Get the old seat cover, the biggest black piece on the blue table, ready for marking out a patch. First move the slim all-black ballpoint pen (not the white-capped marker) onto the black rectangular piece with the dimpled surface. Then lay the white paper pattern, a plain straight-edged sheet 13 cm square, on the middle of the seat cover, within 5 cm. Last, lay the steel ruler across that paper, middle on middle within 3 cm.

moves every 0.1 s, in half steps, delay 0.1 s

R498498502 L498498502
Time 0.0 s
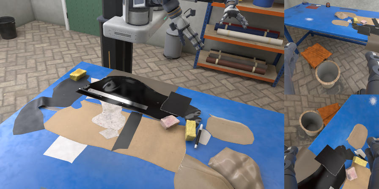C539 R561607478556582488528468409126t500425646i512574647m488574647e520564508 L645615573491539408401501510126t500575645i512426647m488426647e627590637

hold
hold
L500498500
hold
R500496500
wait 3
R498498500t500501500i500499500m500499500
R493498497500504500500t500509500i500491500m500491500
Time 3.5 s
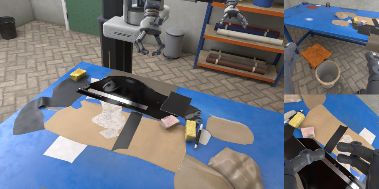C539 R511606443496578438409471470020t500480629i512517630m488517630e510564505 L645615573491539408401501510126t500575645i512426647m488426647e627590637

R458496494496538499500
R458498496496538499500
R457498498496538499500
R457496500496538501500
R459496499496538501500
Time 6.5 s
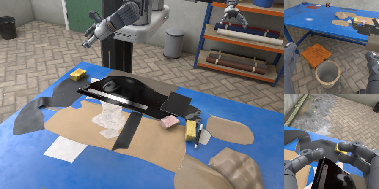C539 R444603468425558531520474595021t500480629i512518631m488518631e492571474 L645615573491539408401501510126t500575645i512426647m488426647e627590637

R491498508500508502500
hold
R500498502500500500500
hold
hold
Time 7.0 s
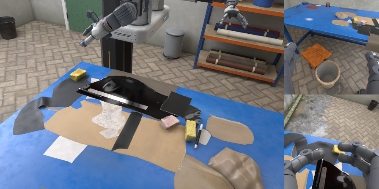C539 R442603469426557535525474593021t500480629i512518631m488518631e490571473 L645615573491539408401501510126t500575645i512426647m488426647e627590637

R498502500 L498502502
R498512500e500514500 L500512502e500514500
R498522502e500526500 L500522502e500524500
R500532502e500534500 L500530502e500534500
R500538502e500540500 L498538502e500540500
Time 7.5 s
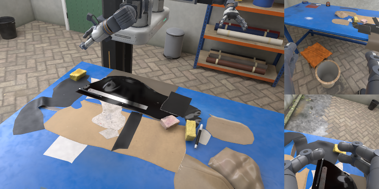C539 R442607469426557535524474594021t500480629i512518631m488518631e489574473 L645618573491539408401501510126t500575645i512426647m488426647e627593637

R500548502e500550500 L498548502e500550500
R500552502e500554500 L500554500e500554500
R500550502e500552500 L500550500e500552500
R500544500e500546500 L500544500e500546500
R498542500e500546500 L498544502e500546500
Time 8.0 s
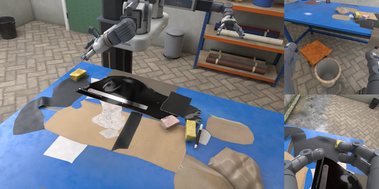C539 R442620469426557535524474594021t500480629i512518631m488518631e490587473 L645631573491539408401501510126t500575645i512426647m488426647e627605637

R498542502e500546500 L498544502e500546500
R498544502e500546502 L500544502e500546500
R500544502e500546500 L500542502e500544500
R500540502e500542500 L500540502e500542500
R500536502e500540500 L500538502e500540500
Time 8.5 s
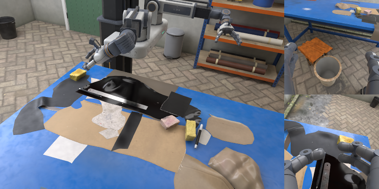C539 R442632469426557535524474594021t500480629i512518631m488518631e489599473 L645643573491539408401501510126t500575645i512426647m488426647e627617637

R500542502e500544500 L500544502e500546500
R500542500e500544500 L498542500e500544500
R498542500e500544500 L498540500e498542500
R498540502e500542500 L500540500e500542500
R498534502e500538502 L500534502e500536500
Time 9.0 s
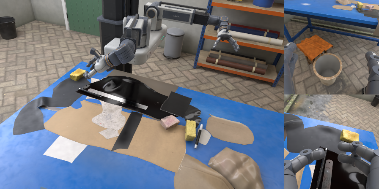C539 R442644469426557535524474594021t500480629i512518631m488518631e490610473 L645655573491539408401501510126t500575645i512426647m488426647e627629637

R500536502e500540500 L500536502e500540500
R500542502e500546500 L498544502e500546500
R500546502e500548500 L500546502e500548500
R500542500e500544500 L500542502e500544500
R500540500e500544500 L500540500e500542500
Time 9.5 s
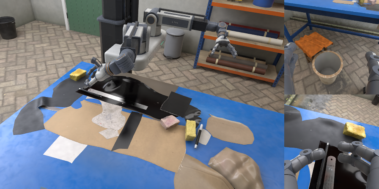C539 R442655469426557535524474594021t500480629i512518631m488518631e490621473 L645666573491539408401501510126t500575645i512426647m488426647e627640637

R500536502e500540500 L498538500e498540500
R498530502e500534500 L498530500e500534500
R498520502e500524500 L500520502e500524500
L500510502
R500502500
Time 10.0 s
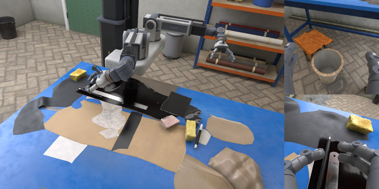C539 R442663469426557535524474594021t500480629i512518631m488518631e489631473 L645674573491539408401501510126t500575645i512426647m488426647e627649637

R500500500
hold
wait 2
R498504502
R498508500
R498510500
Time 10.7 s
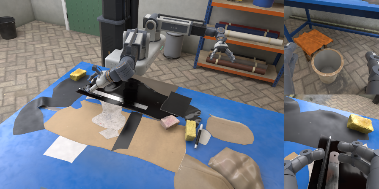C539 R442664469426557535524474594021t500480629i512518631m488518631e489631473 L645674573491539408401501510126t500575645i512426647m488426647e627650637

R498510500
R498510500
R498508500
R498508500
R498510500
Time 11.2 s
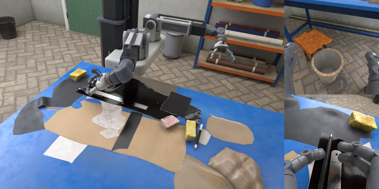C539 R442667469426557535524474594021t500480629i512518631m488518631e489634473 L645674573491539408401501510126t500575645i512426647m488426647e627650637

R498510500
R498510500
R498510500
R498510500
R498508500
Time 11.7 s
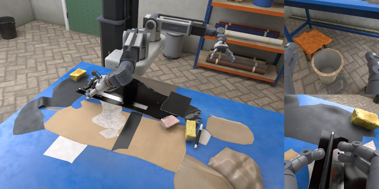C539 R441670469426557535524474594021t500480629i512518631m488518631e489637472 L645674573491539408401501510126t500575645i512426647m488426647e627650637

R498508500
R500510500498500500500
R500510500
R500508500
R498508500
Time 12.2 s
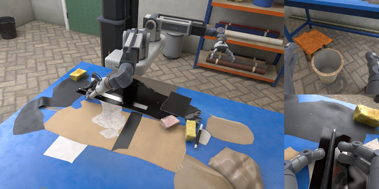C539 R441673468426557535525475594021t500480629i512518631m488518631e489639472 L645674573491539408401501510126t500575645i512426647m488426647e627650637

R498508500
R500496500
hold
hold
hold
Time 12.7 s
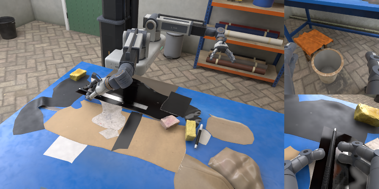C539 R441673468426558535524475594021t500480629i512518631m488518630e489639472 L645675573491539408401501510126t500575645i512426647m488426647e627650637

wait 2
R498500502t500506500i500495500m500495500
hold
Ri500495500m500495500
R500502500t500503500i500495500m500495500
Rt500503500i500495500m500495500
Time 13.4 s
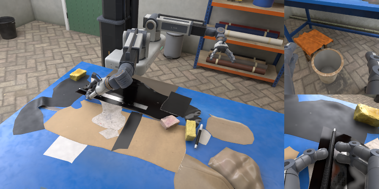C539 R441673468426557535524475594011t500486629i512513631m488515630e489639472 L645674573491539408401501510126t500575645i512426647m488426647e627650637

Rt500503500i500495500m500495500
Rt500504500i500495500m500495500
Rt500504500i500495500m500495500
Rt500504500
Rt500504500m500495501
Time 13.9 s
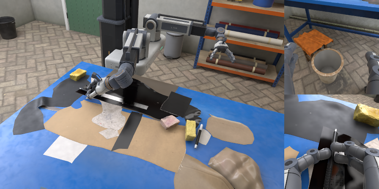C539 R441673468426557535524475594000t500491630i512506631m488511630e489639472 L645675573491539408401501510126t500575645i512426647m488426647e627650637

Rt500499500m500500501
Rt500501498i500499499m500499499
R498502500t500503496i500497498m500497498
R502492500t500503497
R508478500500498500500t500503498
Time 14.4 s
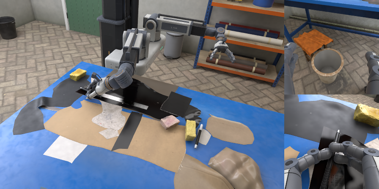C539 R441673468426557535524475594000t500492629i512504630m488511630e488639472 L645675573491539408401501510126t500575645i512426647m488426647e627650637

R530458498500490500500i500499500m500498500
R554444496500480500500m500499500
R578444492500470502500i500498500m500499500
R592454489500464502500t500502500i500498499
R600464489500462500500
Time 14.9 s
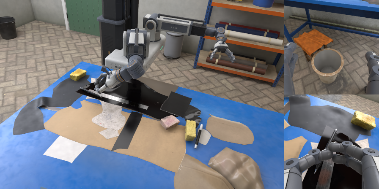C539 R454662466421557522509475596000t500494628i512503630m488508629e499631477 L645674573491539408401501510126t500575645i512426647m488426647e627650637

R602472489500462500500m500499500
R602480489500462500500t500501500i500499500m500500501
R600482489500462500500t500500501i500499500
R600486489500462500500t500501500i500499500
R599490488500462500500i500500499
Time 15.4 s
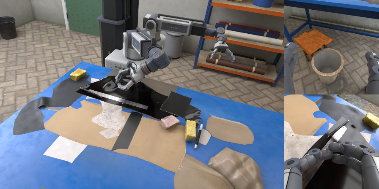C539 R480656462418557493475475594000t500494629i512503630m488507630e522626489 L645675573491539408401501510126t500575645i512426647m488426647e627650637

R599494488500462500500
R599494488500462498500
R600498489500462498500
R597500488500462500500i500499500
R597504488500460500500
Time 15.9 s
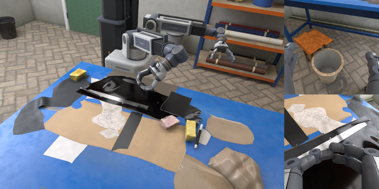C539 R507655458425557466445475579000t500494629i512504630m488507630e540625500 L645675573491539408401501510126t500575645i512426647m488426647e627650637

R597506488500460498500
R598510490500462498500t500502498i500497498m500498499
R597514488500462500500
R597522488500462500500t500501500i500499500m500499500
R595528488500462498500i500499500m500501500
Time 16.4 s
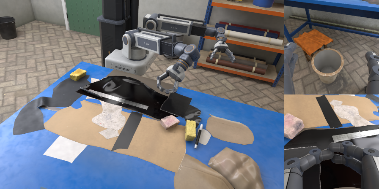C539 R533659454441557443421474556000t500495628i512503630m488506629e554628508 L645675573491539408401501510126t500575645i512426647m488426647e627650637

R586538490500466498500
R570544491500470500500
R542542494500482500500
R518530499500492498500
R504516499
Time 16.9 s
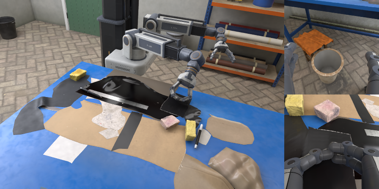C539 R551669451456557431410474536000t500495629i512504630m488507630e562636513 L645675573491539408401501510126t500575645i512426647m488426647e627650637

hold
hold
R498496502
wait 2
R498496500
R498494502
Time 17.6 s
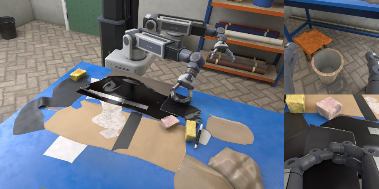C539 R552671451457557430410475535000t500495629i512504630m488507630e562638513 L645675573491539408401501510126t500575645i512426647m488426647e627650637

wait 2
R498498500
hold
R496492501500498500500t500499500i500500499
R492480501502496500500t500494500i500506500m500505501
R478468504508492499500t500488501i500512500m500510501
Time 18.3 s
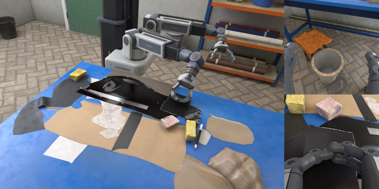C539 R551670451457557430410475534000t500494629i512504630m488507630e561637513 L645675573491539408401501510126t500575645i512426647m488426647e627650637

R459458508514484497500t500487501i500514501m500510501
R439458511520476496500
R429464511522470496500t500496500i500505500
R425470510522468496500
R423474510522468498500
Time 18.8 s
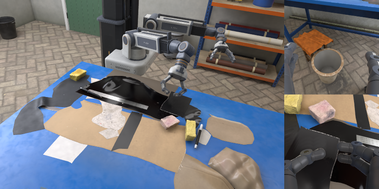C539 R540662453471568433405474515020t500481630i512518631m488518631e545626515 L645675573491539408401501510126t500575645i512426647m488426647e627650637

R421478513520468500500
R419482513518468501500
R417484513519466503500
R415486512519464503500
R413486512517464503500
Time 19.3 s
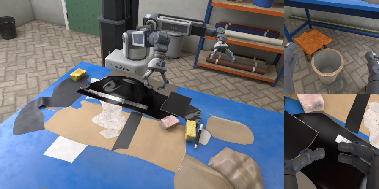C539 R520657456490580441405475482021t500480630i512518630m488518631e520617515 L645675573491539408401501510126t500575645i512426647m488426647e627650637

R411488513515464503500
R411490513513464504500
R411494513511464504500
R409494513509462504500
R407496513509462504500
